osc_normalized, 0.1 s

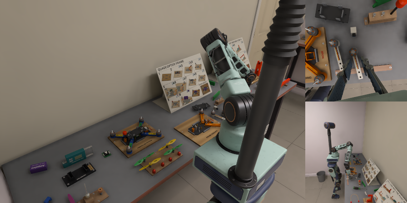R 305 -430 26, 17 3 -98, 14 -99 -1, 34. Base. Camera -277 664 833, 66 -54 -53, -64 -77 -1

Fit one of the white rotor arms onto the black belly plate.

[-0.001, 0.000, -0.003, -0.012, 0.001, 0.000, 0.87, 0.000, 0.000, 0.000]
